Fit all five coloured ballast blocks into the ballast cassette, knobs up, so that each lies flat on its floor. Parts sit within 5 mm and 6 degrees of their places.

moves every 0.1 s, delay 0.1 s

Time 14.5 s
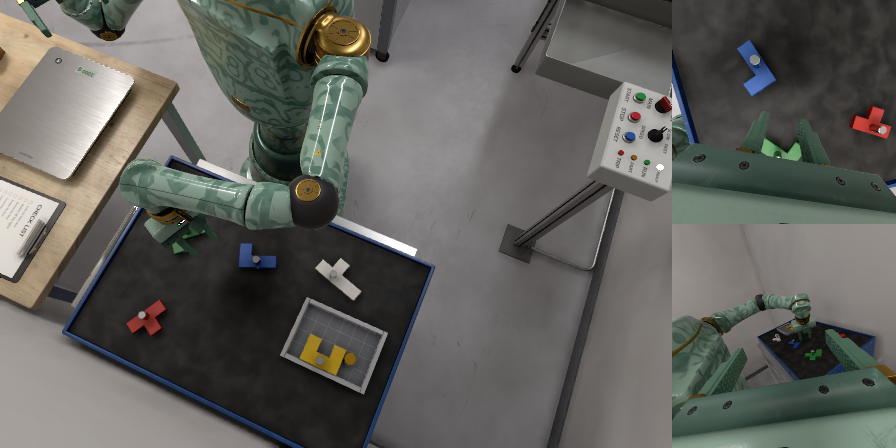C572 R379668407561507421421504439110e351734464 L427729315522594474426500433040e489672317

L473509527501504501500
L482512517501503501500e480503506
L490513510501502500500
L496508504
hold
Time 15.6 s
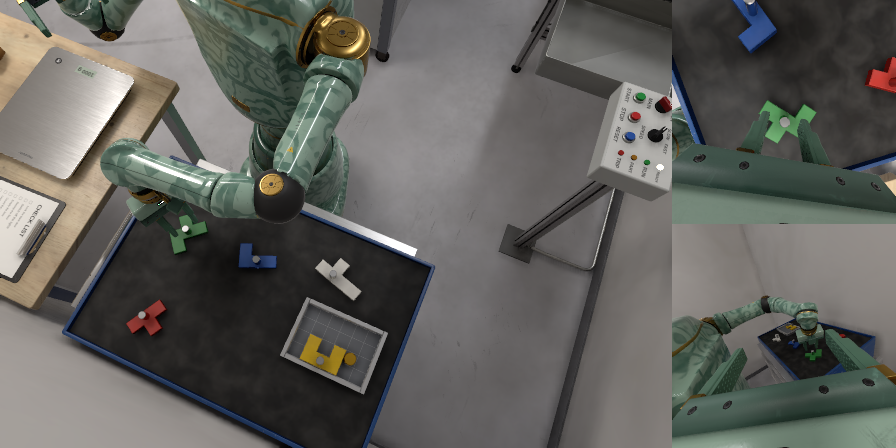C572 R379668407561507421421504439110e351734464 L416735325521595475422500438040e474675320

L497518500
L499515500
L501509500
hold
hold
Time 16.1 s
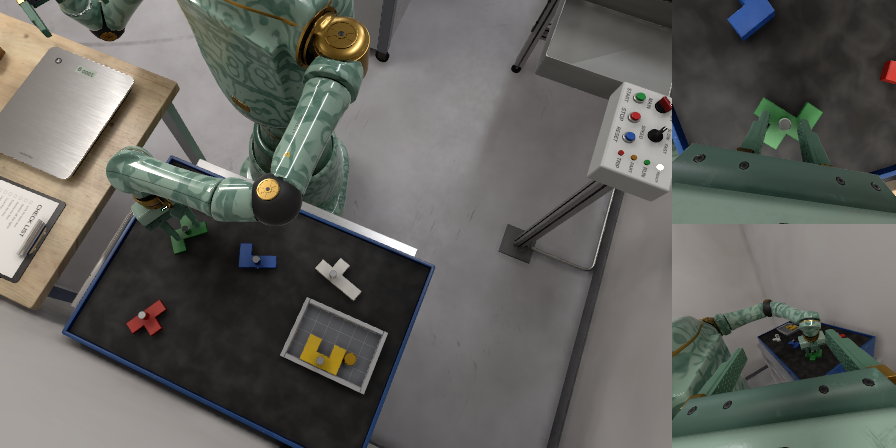C572 R379668407561507421421504439110e351734464 L415743325521594475422500438040e473680321

hold
L500499500500500501460
hold
hold
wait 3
L501495500
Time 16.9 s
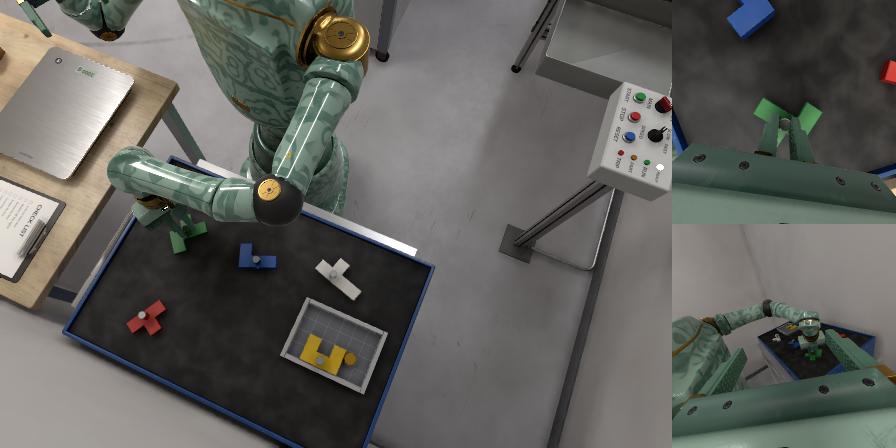C572 R379668407561507421421504439110e351734464 L415743325520595475422500438015e473680321

L501485500500500499500
L504472498500503499500
L510461494499508500500
L519461486499516500500
L529469478500523500500
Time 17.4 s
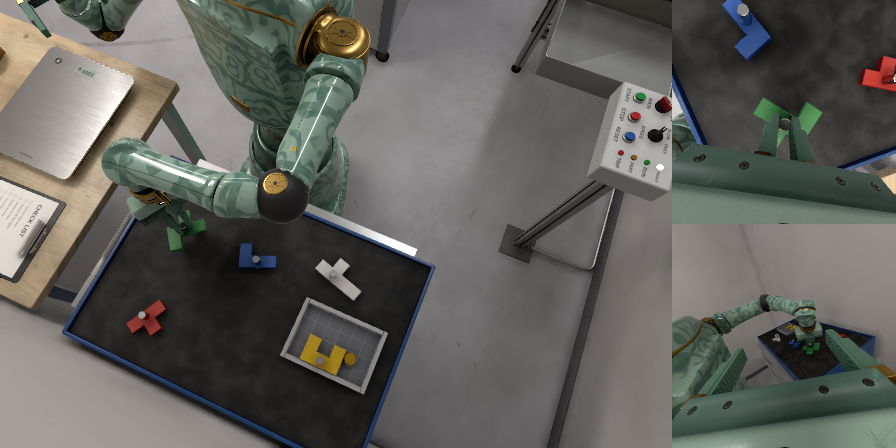C572 R379668407561507421421504439110e351734464 L417733324519594473418500442015e476673320

L536480473500528500500
L538489472500531500500
L538495473500531500500
L538497473499531500500
L538498472499531500500
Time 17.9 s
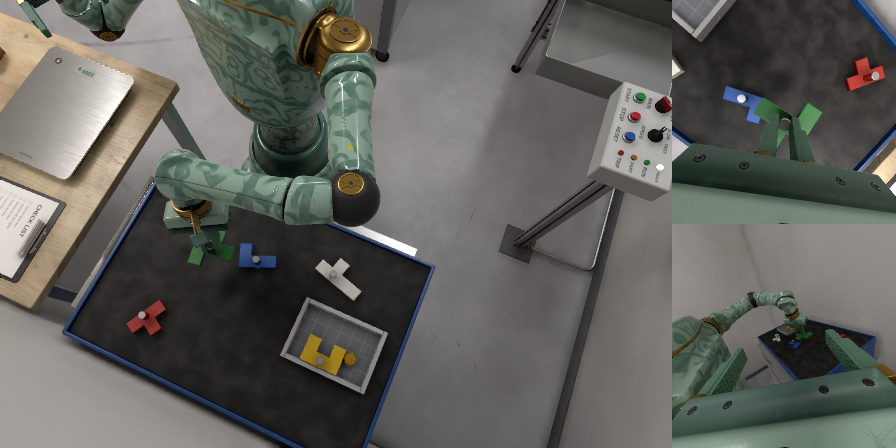C572 R379668407561507421421504439110e351734464 L437724308501595467400500497015e505666316

L537498473500530500500
L537498474500530500500
L537498474499531500500
L538498474499531500500
L538498474499531500500
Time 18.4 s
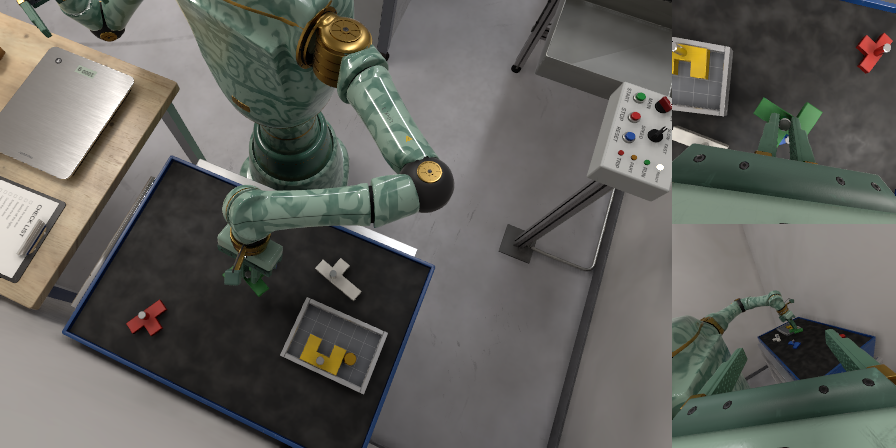C572 R379668407561507421421504439110e351734464 L458724294483594472415500552015e535670324

L538498474499531500500
L538498474500532500500
L538498474500532500500
L538499475499531500500
L538503475499531500500
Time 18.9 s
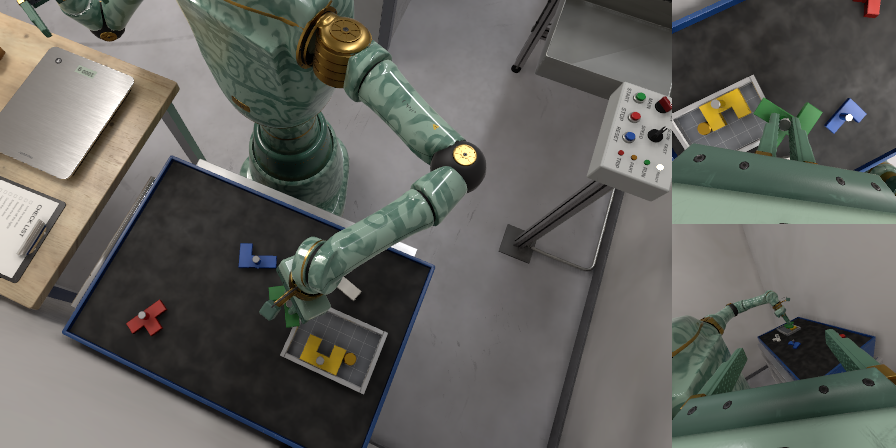C572 R379668407561507421421504439110e351734464 L479724279470594486458500591015e551674333

L538507475499531500500
L533514479499527500500
L524521485499519500500
L513523492499511499500
L505521498
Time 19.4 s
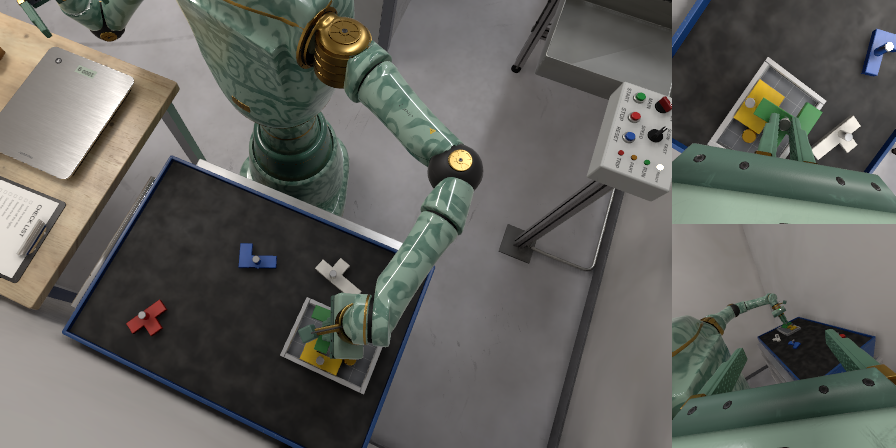C572 R379668407561507421421504439110e351734464 L496731269466594500503501600015e549675332

L501514501500501500500
hold
hold
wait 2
L500499500500501500500
L501501500
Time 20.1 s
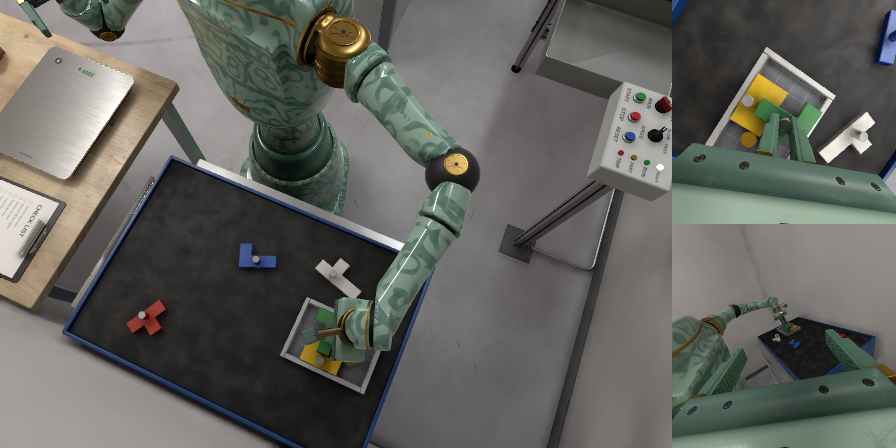C572 R379668407561507421421504439110e351734464 L497737269467594501505501600015e549676332

L501503500500500499500
L502503500
L501504501
L501504501
L500504501e500497500
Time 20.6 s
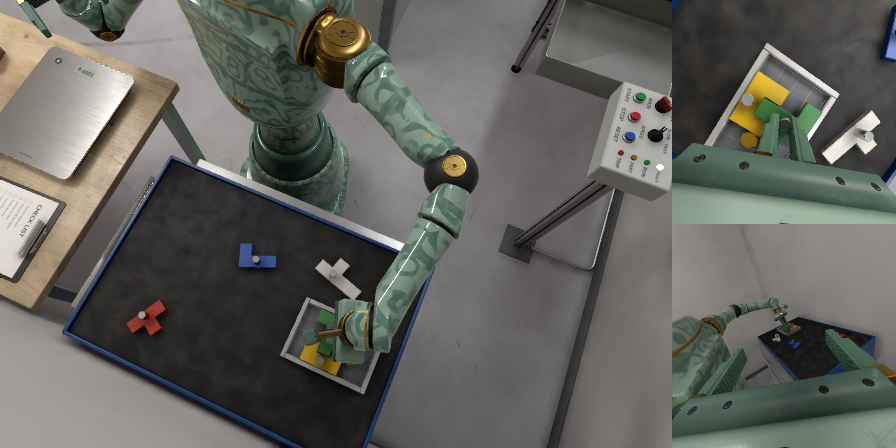C572 R379668407561507421421504439110e351734464 L497739268468595501506501600015e548677331

L500503501
L500503501
L500504501
L500502500
hold
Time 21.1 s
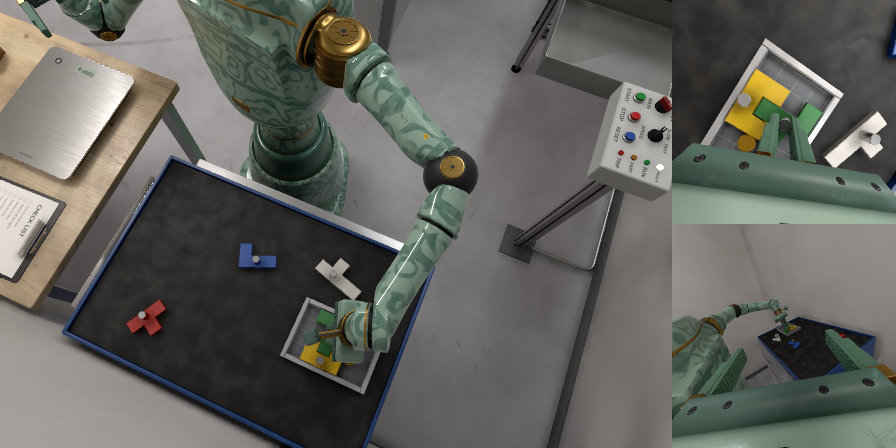C572 R379668407561507421421504439110e351734464 L497742268468595501506501600015e548676331

hold
L501501500500500500510
L501500500
hold
L500499501
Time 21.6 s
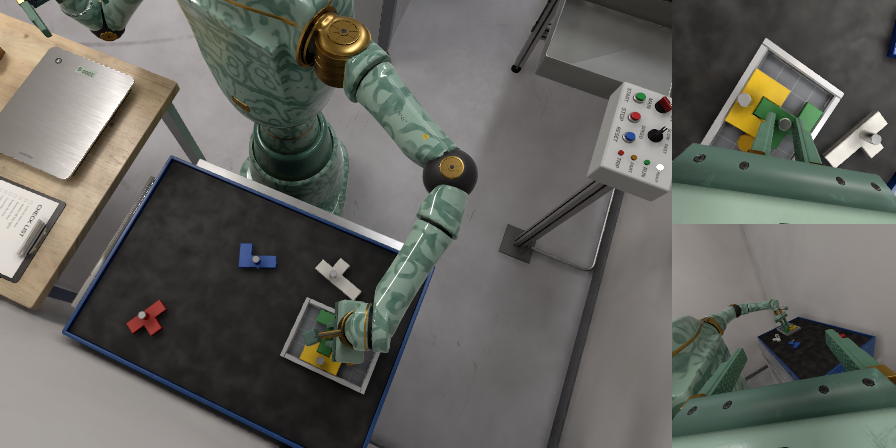C572 R379668407561507421421504439110e351734464 L497742268468595501506501600025e548676331

hold
hold
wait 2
L500489500
L498479502500499500500
L489473511500494500500
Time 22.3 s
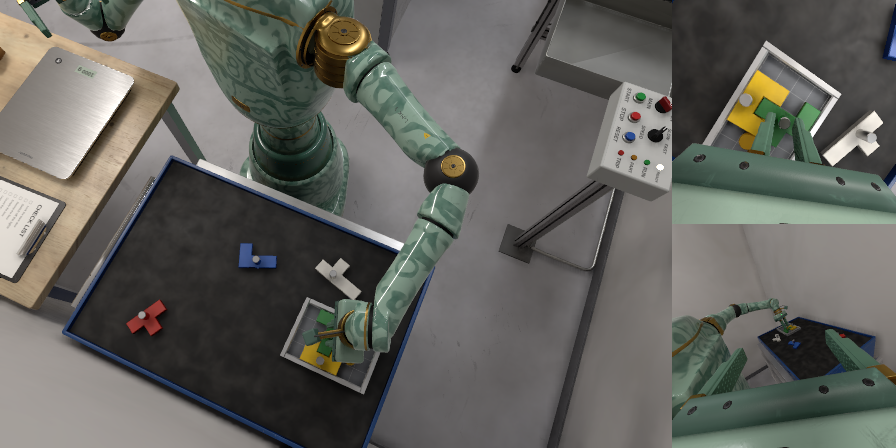C572 R379668407561507421421504439110e351734464 L497739268468595501505501600025e548676331

L479473521500489500515
L472480528500485500500
L468490532500483500500
L466496533501482500500
L466498533501481500500
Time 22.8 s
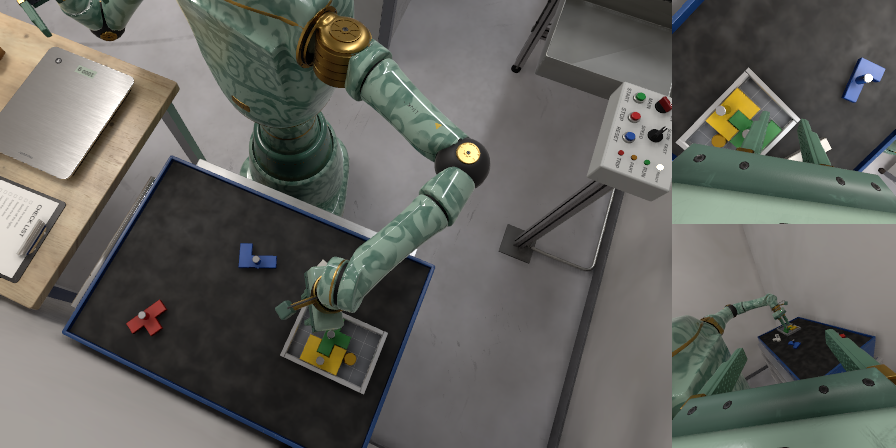C572 R379668407561507421421504439110e351734464 L483729281469595493481501598040e553675335

L466499533501481500500
L467500534500482501500
L467502533500482501500
L468503532501482501500e481495486
L472506528501484501500e479495486
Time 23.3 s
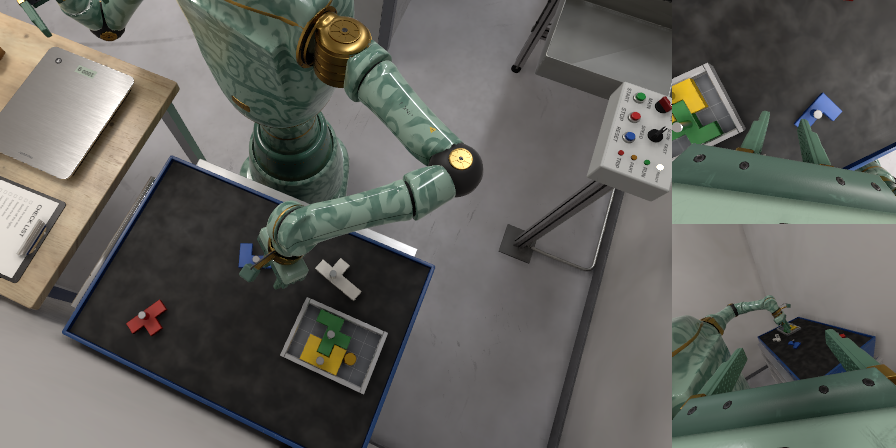C572 R379668407561507421421504439110e351734464 L465729299472595482449501586040e549675332

L477509524501487500500
L485512517501491500500
L491512509500495501500
L496508504500498501500
L499503502500499500500
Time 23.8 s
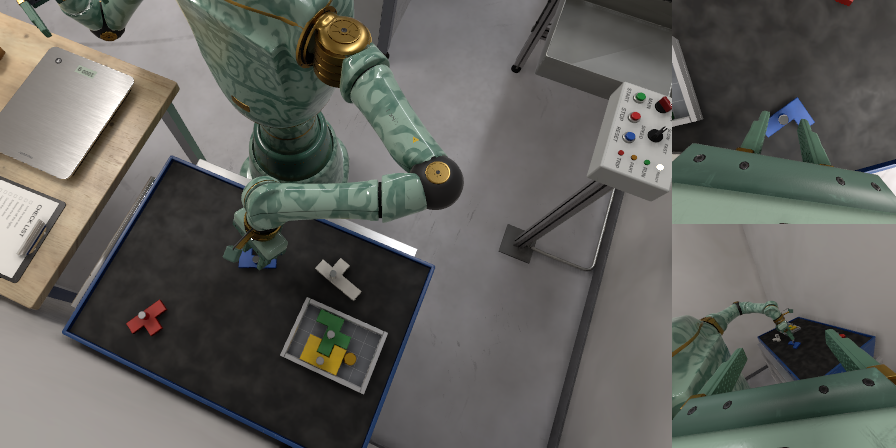C572 R379668407561507421421504439110e351734464 L455735308475594478434500575040e541674326

hold
hold
L501508500
L501516499
L500518499
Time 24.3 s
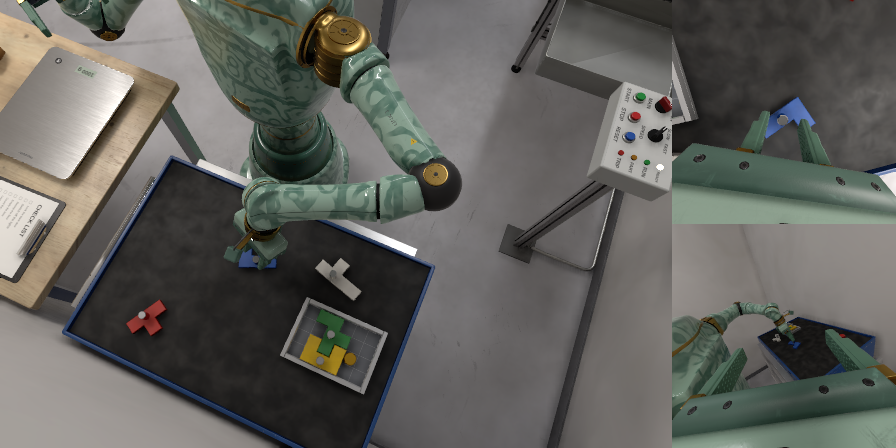C572 R379668407561507421421504439110e351734464 L455738308476595478434500575040e540675326

L500515500
L501508501
L501502500
hold
hold
L500500500500500500460
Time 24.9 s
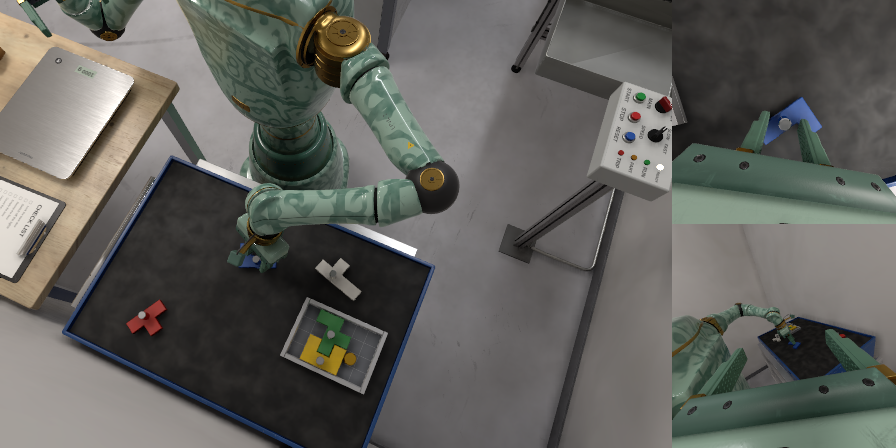C572 R379668407561507421421504439110e351734464 L455743308476594478434500575040e539677326

hold
hold
hold
L500498501
L501489501
L502477499500499500500
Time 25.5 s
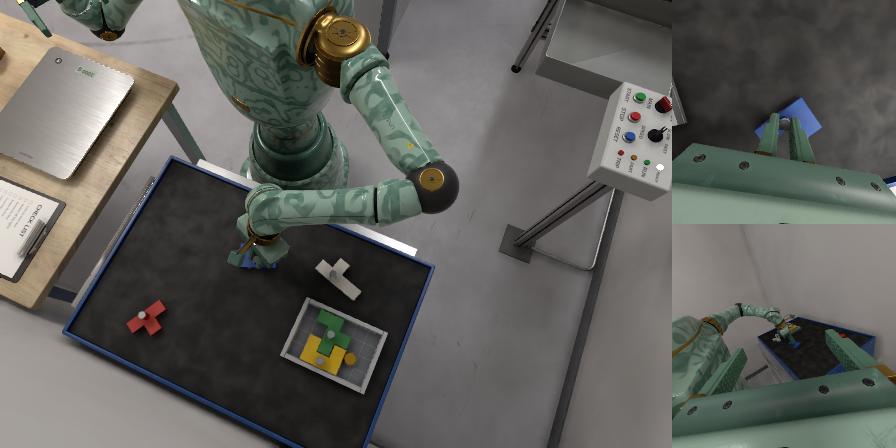C572 R379668407561507421421504439110e351734464 L455743308476595478434500575015e539677326

L508465492500495500500
L516458485500491500500
L524465477500486500500
L530477470499483500500
L533487467499481500500
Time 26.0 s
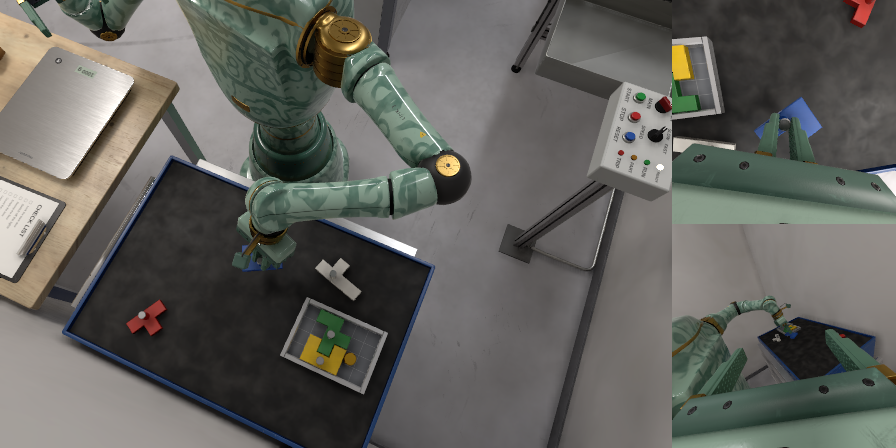C572 R379668407561507421421504439110e351734464 L460728303478595476427500568015e545673329

L533493467500480500500
L533497468500480500500
L533499468499480500500
L534499468499480500500
L534498468499481500500
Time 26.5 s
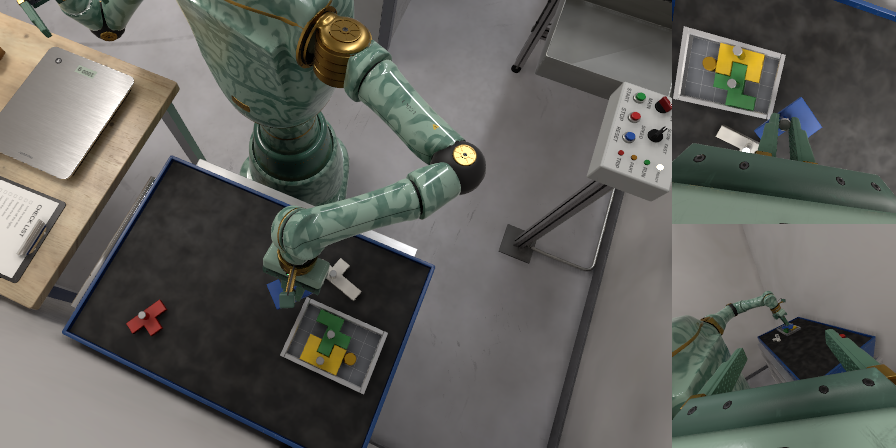C572 R379668407561507421421504439110e351734464 L478724286488595470408500539015e551674334

L534498468500481500500
L534499468500480500500
L533499469499480500500e499497498
L533500469499481500500e497496496
L533503469499481500500
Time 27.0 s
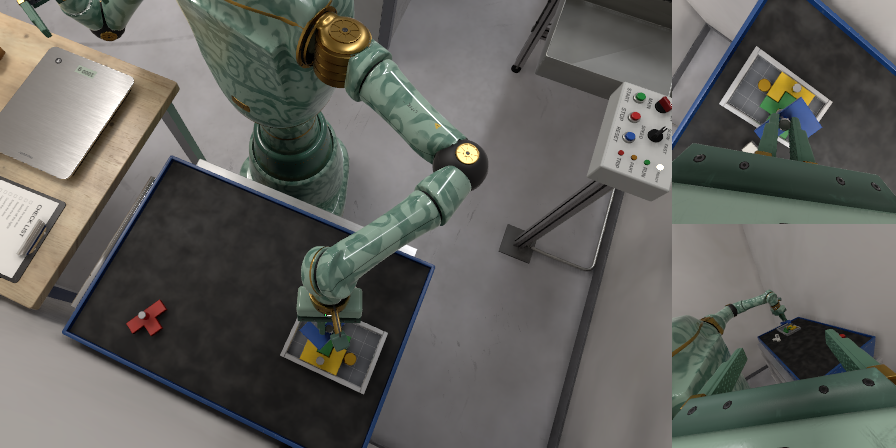C572 R379668407561507421421504439110e351734464 L496724269499595468400500503015e552674334

L532509470499481500500
L526517476499485499500
L519523483499489499500
L510523491500494500500
L503519498
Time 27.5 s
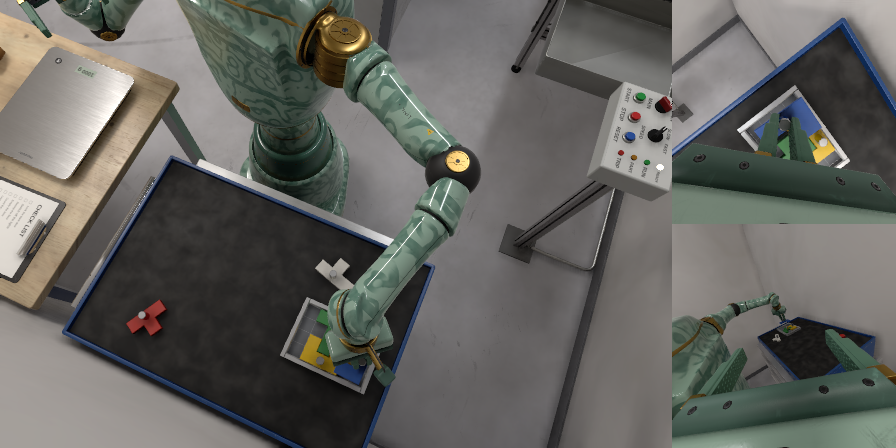C572 R379668407561507421421504439110e351734464 L513731254510595469405500470015e548675331

L500510501
hold
hold
L500499500
L500501501499500500500
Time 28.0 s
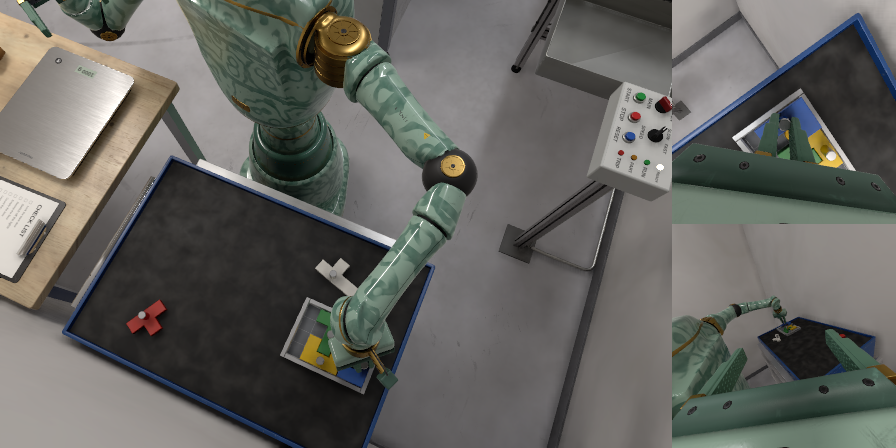C572 R379668407561507421421504439110e351734464 L514737253510595469405500469015e547676331

L500503502
L500504502
L500504501
L500504500
L500504501
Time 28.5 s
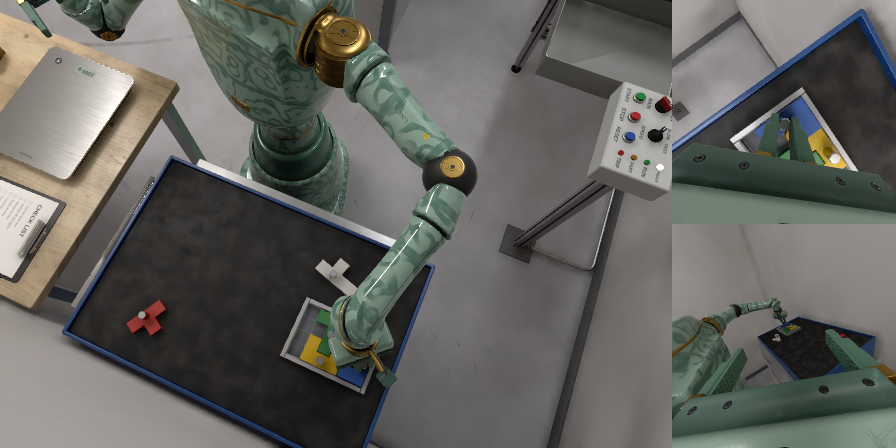C572 R379668407561507421421504439110e351734464 L514739253510594469405500469015e547676331

L500504501
L500504501
L500502500
hold
hold
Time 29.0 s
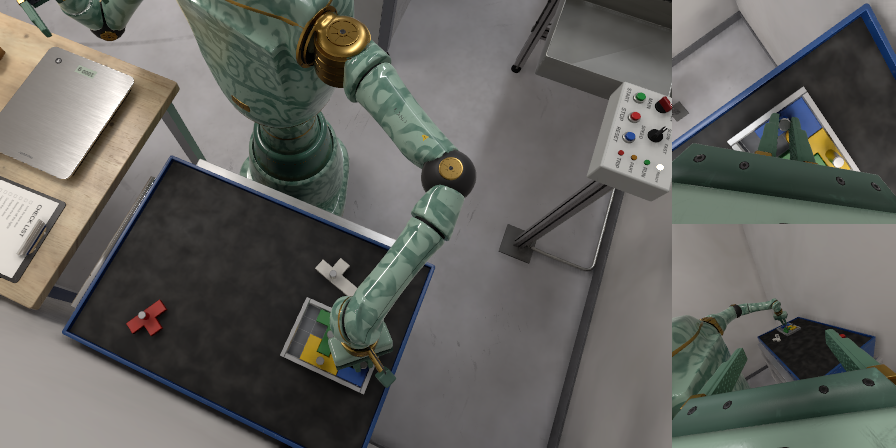C572 R379668407561507421421504439110e351734464 L514741253511594469405500469015e547677330

L500500501500500500510
hold
L500499500
hold
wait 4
L500490501
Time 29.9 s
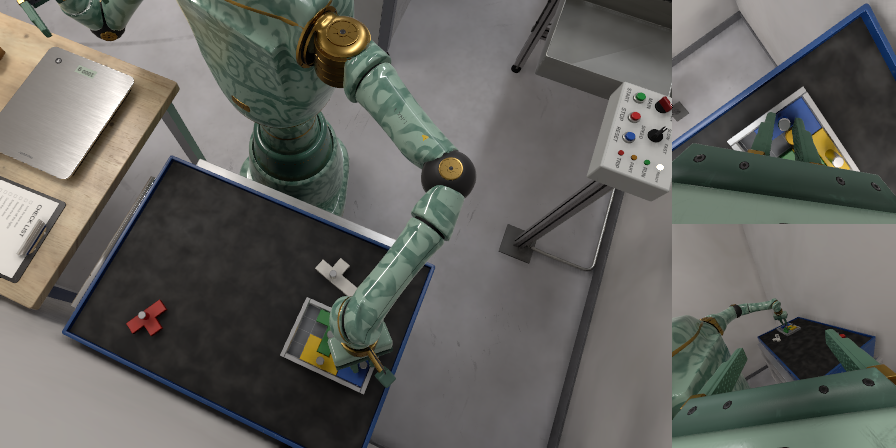C572 R379668407561507421421504439110e351734464 L514741253511594469405500469025e547677330

L499480503
L496474514500498500500
L492473527500497500515
L488480538501496500500
L486489546501494500500
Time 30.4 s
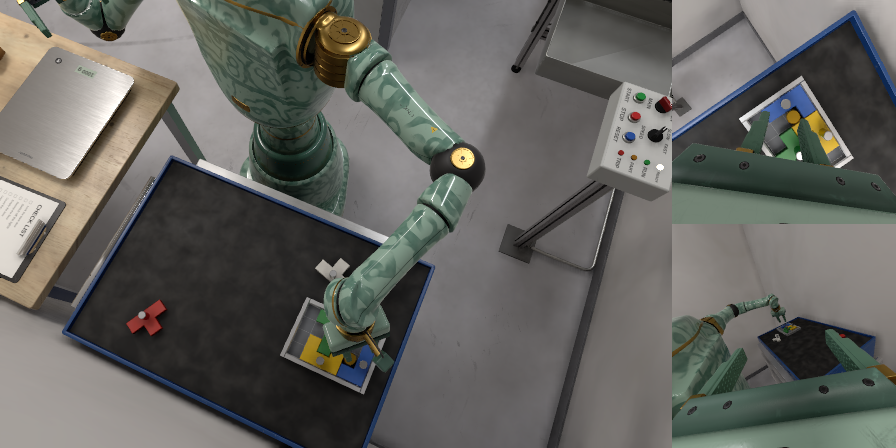C572 R379668407561507421421504439110e351734464 L511730261511594469406500466040e551675333

L484496549501494500500
L484499550502494501500
L485502550502494501500
L485504547502494500500
L487507541502495500500
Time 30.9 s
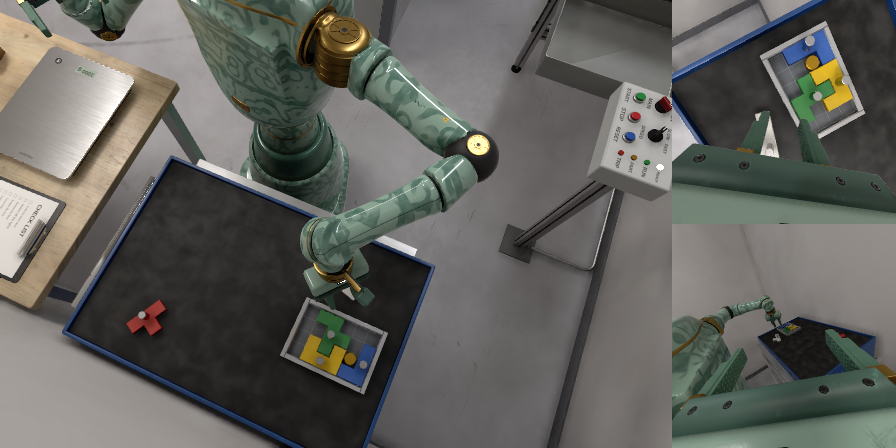C572 R379668407561507421421504439110e351734464 L503729287514595471410499456040e557676339

L489510534502496500500
L493513523501497500500
L496513514
L498508507
hold
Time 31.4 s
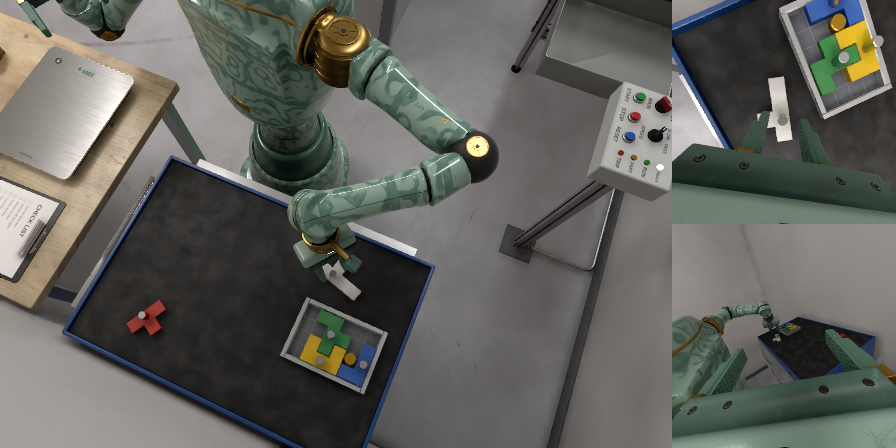C572 R379668407561507421421504439110e351734464 L498734300515595473413500451040e558677340

L500500500
hold
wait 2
L500509501
L500517501
L500519500
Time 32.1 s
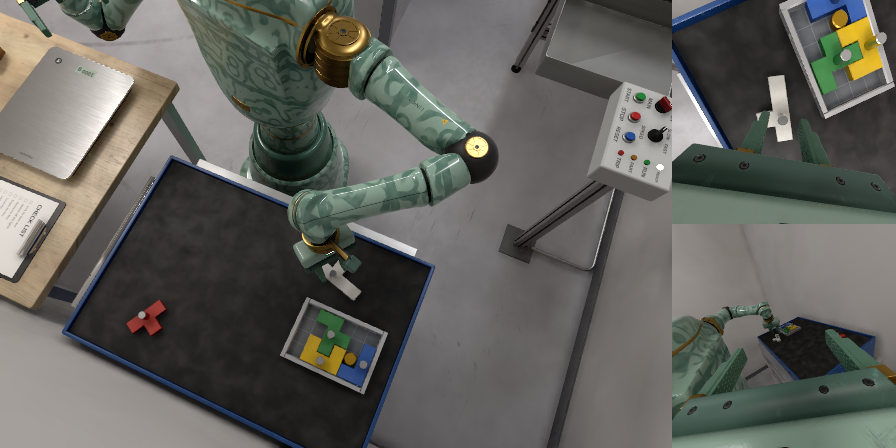C572 R379668407561507421421504439110e351734464 L498736300515595473413500451040e557677340

L500515500
L501508501
L501502501
L500500500500500501500
hold
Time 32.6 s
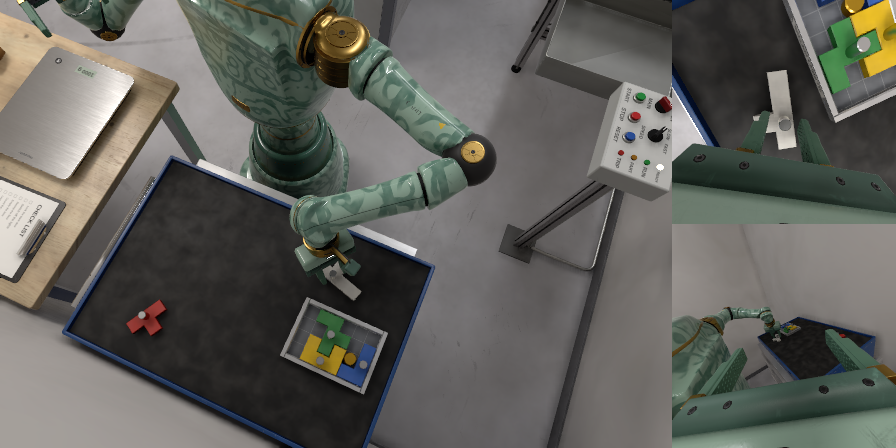C572 R379668407561507421421504439110e351734464 L498743300515595473413500451040e557678339

hold
L500499501500500500460
hold
hold
hold
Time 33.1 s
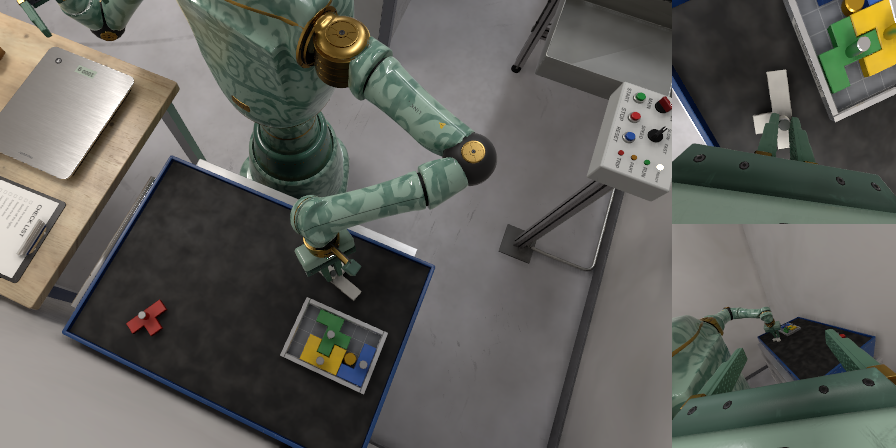C572 R379668407561507421421504439110e351734464 L498743300515595473413500451015e557678339

L500498500
L500489500
L500477498500502500500
L497465494500509500500
L493457488500517500500
L490465482499525500500
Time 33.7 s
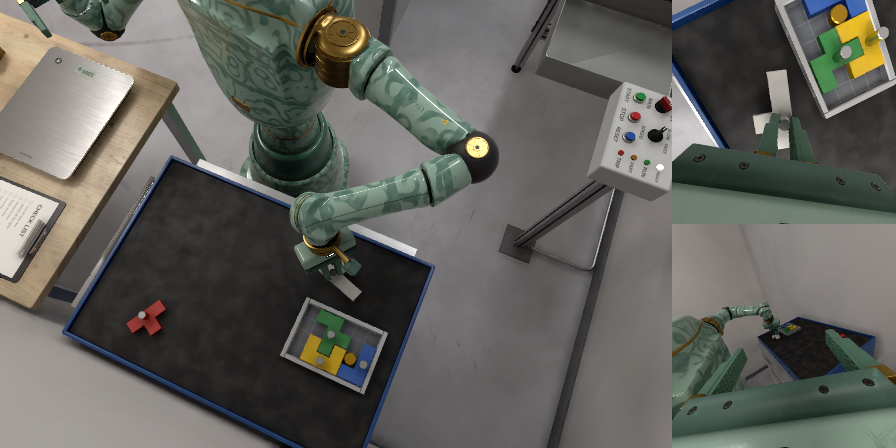C572 R379668407561507421421504439110e351734464 L497735299513595473410499456015e558677340

L488477478499530500500
L488488476499532500500
L487493477499533500500
L487497478499533500500
L488500478499533500500
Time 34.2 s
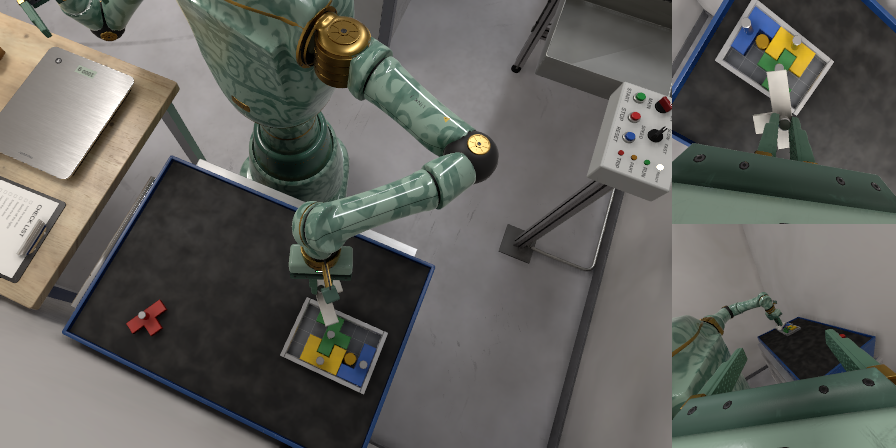C572 R379668407561507421421504439110e351734464 L492724288498595470400499503015e557675339

L488504478499533500500
L489508479500531500500
L490516483500526500500
L493523488499520500500
L497524494499511500500
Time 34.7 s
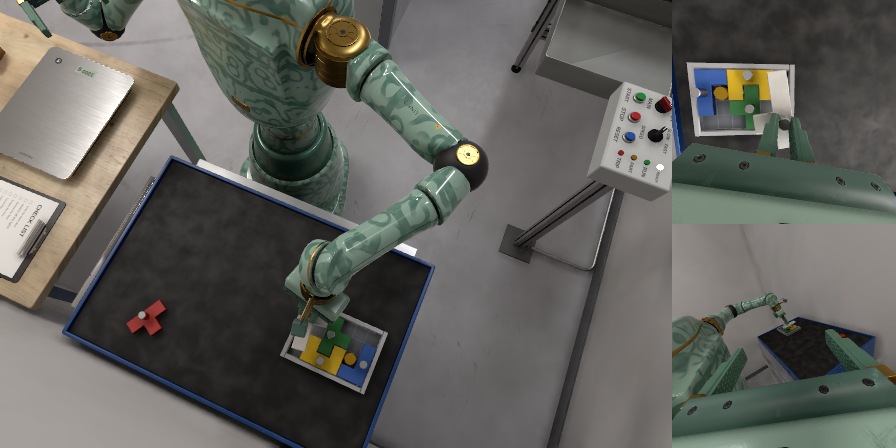C572 R379668407561507421421504439110e351734464 L485728276481596477422499563015e552676334

L500519499
L500510501
L500503502
hold
hold
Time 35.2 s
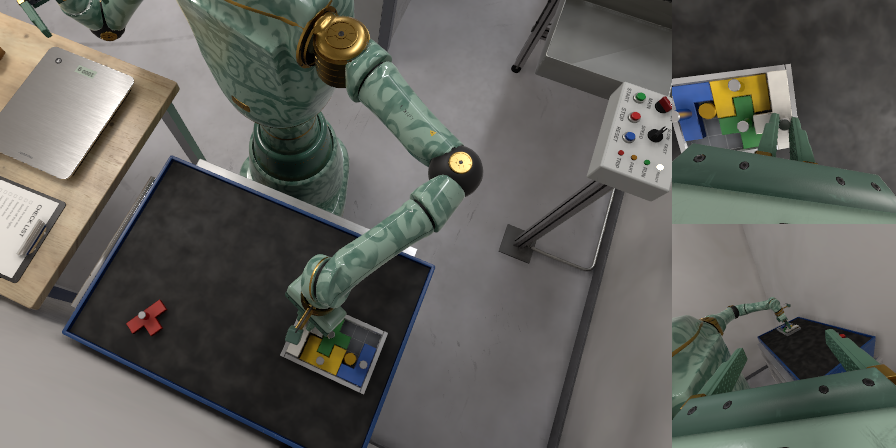C572 R379668407561507421421504439110e351734464 L484737274479595479429500570015e550678333

hold
L500500500
L500503499
L499504499
L500504500
L500504501e501496500
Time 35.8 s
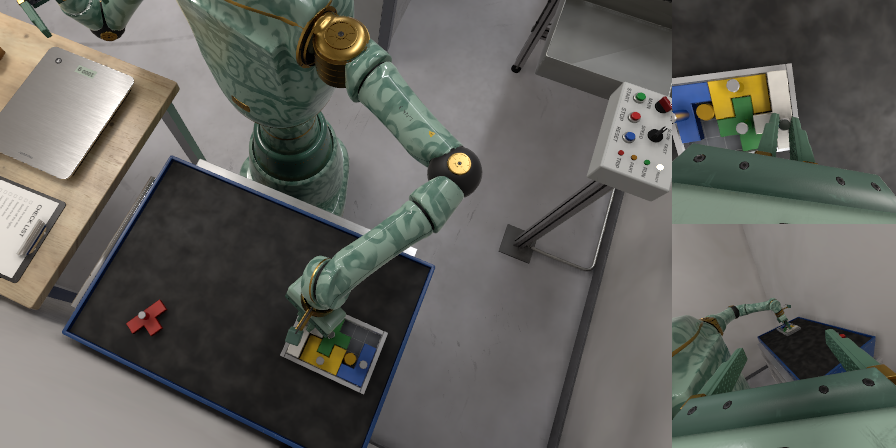C572 R379668407561507421421504439110e351734464 L484738274479595479428500570015e550678333

L500503501e500497500
L500503501
L501504501
L500503500
hold
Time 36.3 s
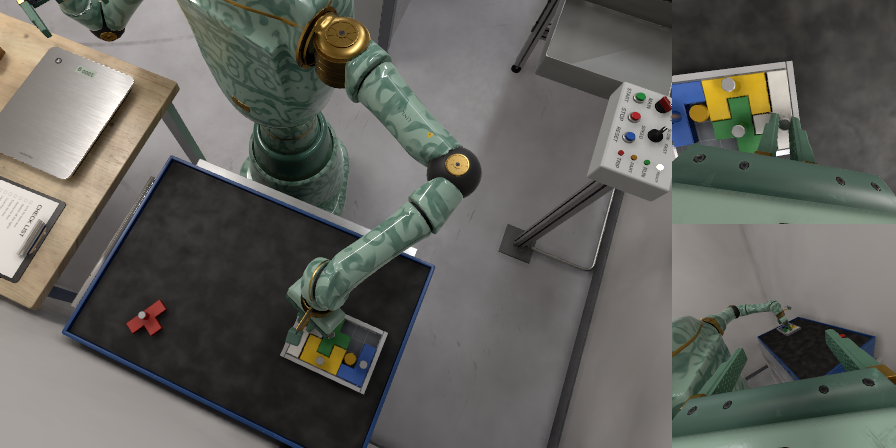C572 R379668407561507421421504439110e351734464 L484741274479595479428500570015e550678333

hold
hold
L501501501500500500510
L501500501
L500499500
hold
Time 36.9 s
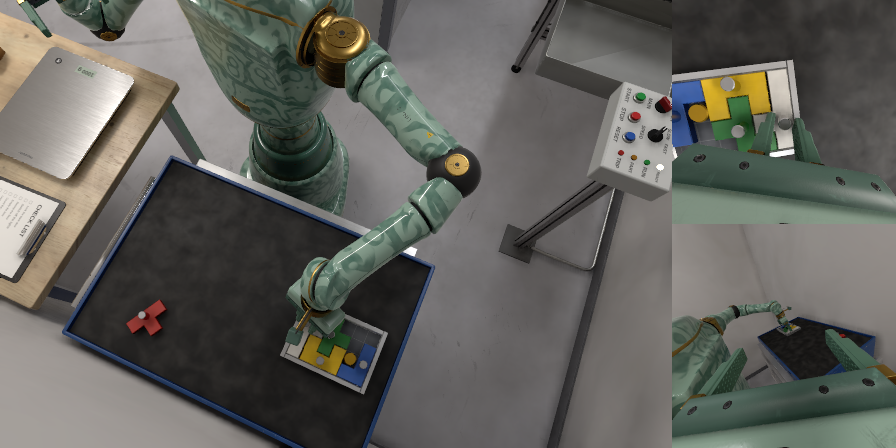C572 R379668407561507421421504439110e351734464 L484742274479595478428500570025e550678332

hold
hold
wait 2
L500490500
L498479500
L485473501500497500500
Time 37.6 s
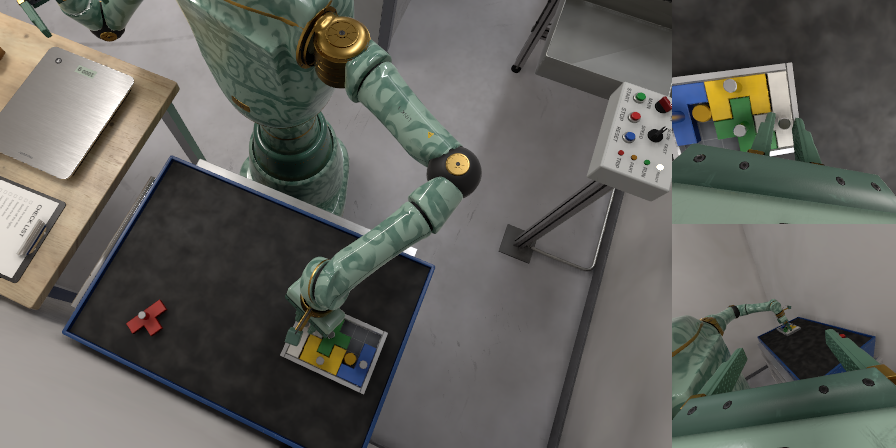C572 R379668407561507421421504439110e351734464 L484740274479595478428500570025e550677332

L469474502499495501515
L456482503499493501500
L450490503499492500500
L448496503499491500500
L447499503499491501500
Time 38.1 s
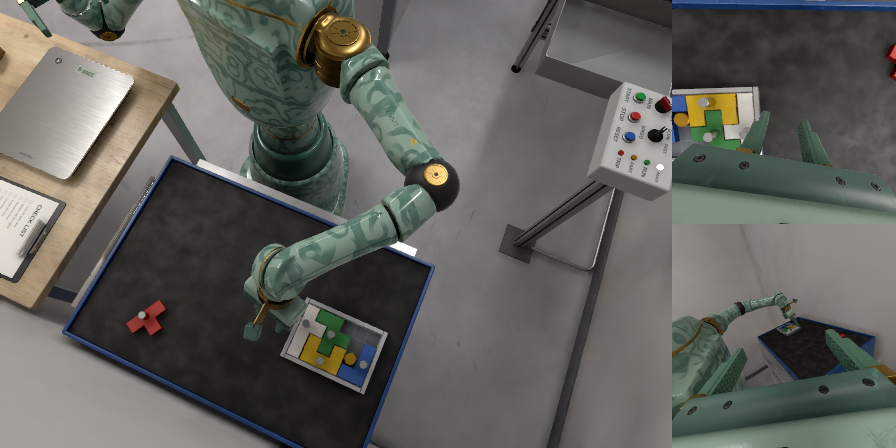C572 R379668407561507421421504439110e351734464 L464729274481595475421501561040e539675325

L447499504499491501500
L448499504499491501500e453496486
L448499503499491501500e451497489
L447499503498492501500e449499492
L448500504498492501500e449499496
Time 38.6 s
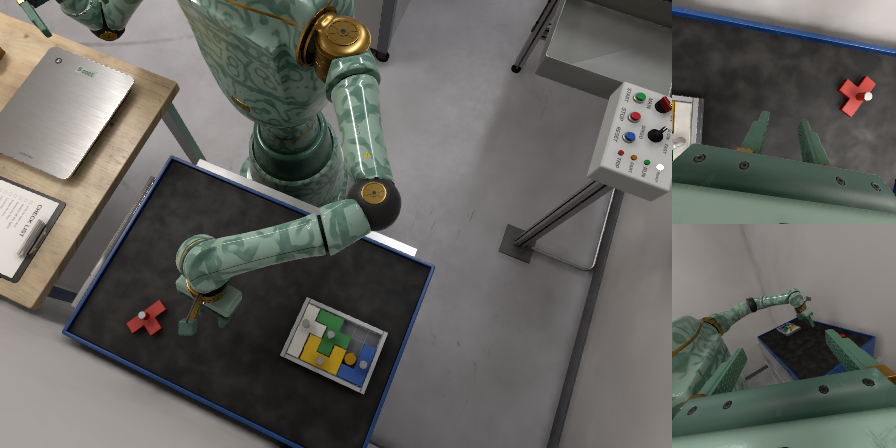C572 R379668407561507421421504439110e351734464 L435729276485594470411500546040e514674317

L448500503499491501500
L448501503499491501500
L450503503498492501500
L456506503498493501500
L465509502499494501500
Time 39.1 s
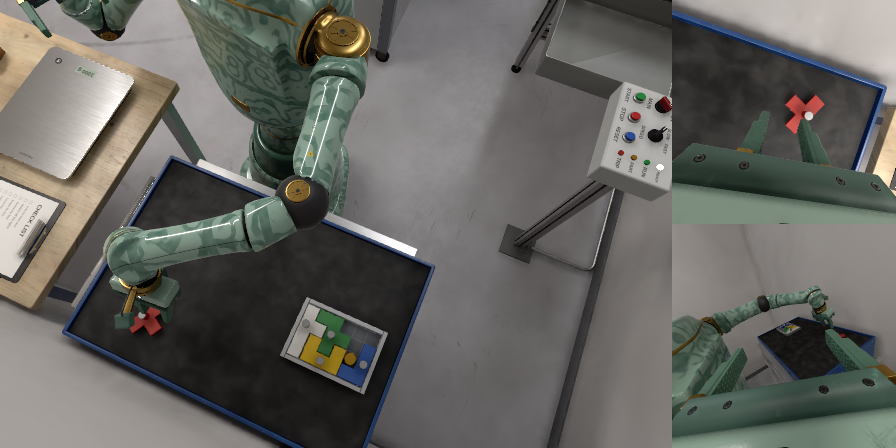C572 R379668407561507421421504439110e351734464 L407730277489593466405500532040e485674318

L477512501499496501500
L487512500
L495508500
L499502500499500500500
hold
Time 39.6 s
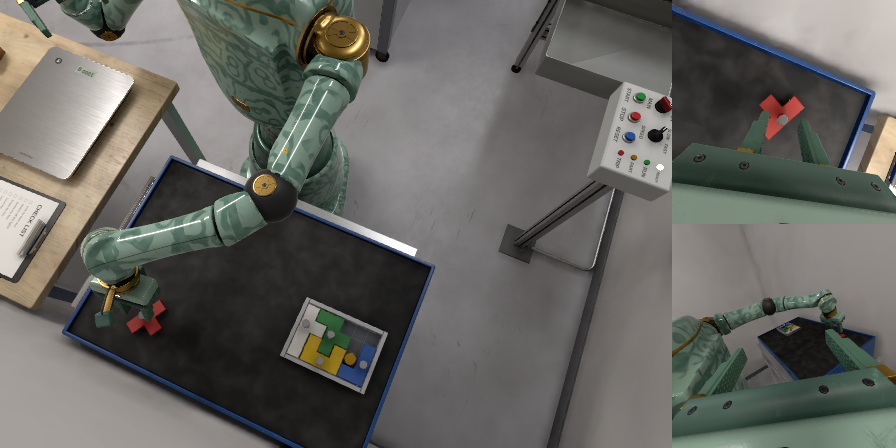C572 R379668407561507421421504439110e351734464 L398735278490593465404500527040e471678322

hold
hold
hold
L501500499
hold
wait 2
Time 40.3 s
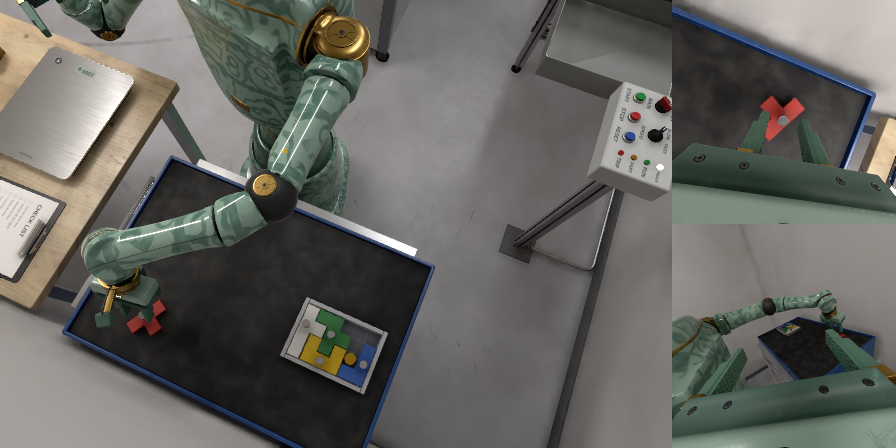C572 R379668407561507421421504439110e351734464 L398735277490593464404500527040e471678322

L501508500
L501516500
L500518500
L500515500
L500509501
